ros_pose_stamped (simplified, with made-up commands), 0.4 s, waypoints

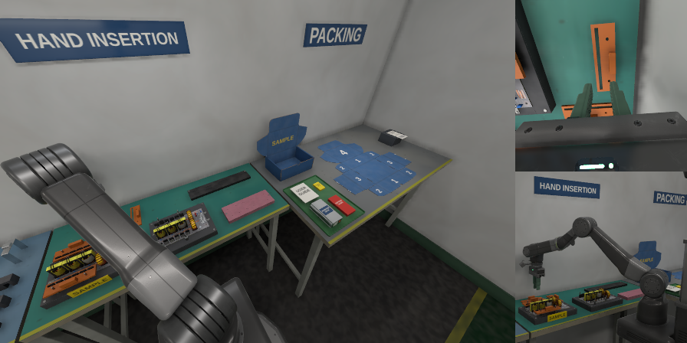R 708 258 82, 0 0 -100, 100 -1 0, 25. Base. Camera -94 -43 701, 67 -41 -62, -52 -85 0
pose: {position: {x: 0.7080, y: 0.2581, z: 0.0824}, orientation: {x: -0.709, y: -0.705, z: 0.003, w: 0.000}}
gripper: {position: 0.0255}
base: {forward: 0.0000, left: 0.0000, turn_left: 0.000}

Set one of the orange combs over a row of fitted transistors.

pose: {position: {x: 0.7284, y: 0.2784, z: 0.0527}, orientation: {x: -0.709, y: -0.705, z: -0.001, w: 0.000}}
base: {forward: -0.0002, left: -0.0002, turn_left: 0.000}
